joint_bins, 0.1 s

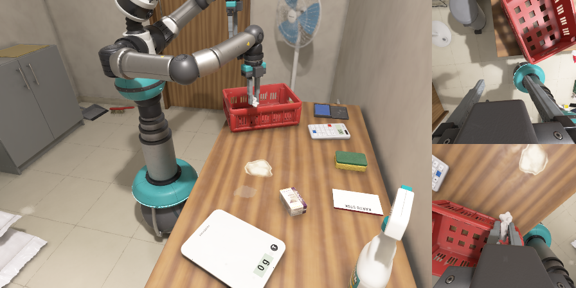R joints 90 19 -78 75 83 -103 104, 487 -63 164, 4 -6 -100, -77 -64 1, 15. L joints 133 61 -101 103 117 -110 45, 340 262 321, 1 0 -100, 0 -100 0, 80. Torso joints 131. Camera 625 -997 621, -25 78 -57, 96 27 -5

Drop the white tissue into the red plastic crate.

128 115 129 118 127 128 132 35 128 128 128 128 128 128 128 255 128
